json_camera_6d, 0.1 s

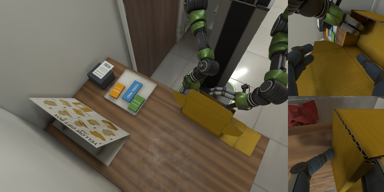R 249 27 1037, 4 81 58, 83 29 -47, 4, tips 0 -10 143, 12 12 145, -12 10 145. L 329 15 868, -80 -5 60, 45 61 65, 84, tips 0 50 146, 12 -51 147, -12 -51 147. Base. Camera 979, -9 -46 -88
{"right": {"position": [0.249, 0.027, 1.037], "rotation": [0.549, -0.502, 0.668, 0.835, 0.292, -0.467], "gripper": 0.004, "thumb": [0.000, -0.010, 0.143], "index": [0.012, 0.012, 0.145], "middle": [-0.012, 0.010, 0.145]}, "left": {"position": [0.329, 0.015, 0.868], "rotation": [0.401, -0.793, 0.459, 0.451, 0.607, 0.654], "gripper": 0.084, "thumb": [0.000, 0.050, 0.146], "index": [0.012, -0.051, 0.147], "middle": [-0.012, -0.051, 0.147]}, "base": [0.000, 0.000, 0.000]}

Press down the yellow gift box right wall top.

{"right": {"position": [0.249, 0.027, 1.037], "rotation": [0.548, -0.502, 0.669, 0.835, 0.291, -0.466], "gripper": 0.000, "thumb": [0.000, 0.005, 0.135], "index": [0.012, -0.001, 0.139], "middle": [-0.012, -0.004, 0.139]}, "left": {"position": [0.294, 0.011, 0.880], "rotation": [0.499, -0.700, 0.511, 0.397, 0.709, 0.582], "gripper": 0.069, "thumb": [0.000, 0.039, 0.146], "index": [0.012, -0.041, 0.147], "middle": [-0.012, -0.041, 0.147]}, "base": [0.000, 0.000, 0.000]}
